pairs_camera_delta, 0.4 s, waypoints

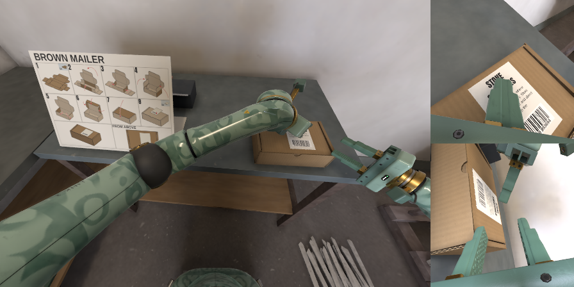R 354 12 454, -63 -55 55, 1 -72 -69, 40. L 260 -65 521, 63 3 77, 59 63 -50, 0. Base. Head 0 52. Camera 466, 0 -62 -78

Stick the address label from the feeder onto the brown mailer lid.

R: position x=+70 y=-19 z=-13 rotation rx=-0.4 ry=+0.2 rz=+0.1 grip=+11 | L: position x=-2 y=+33 z=-2 rotation rx=-0.2 ry=-0.1 rz=+0.1 grip=+1 | base forward=+0 left=+0 turn_left=+0.0
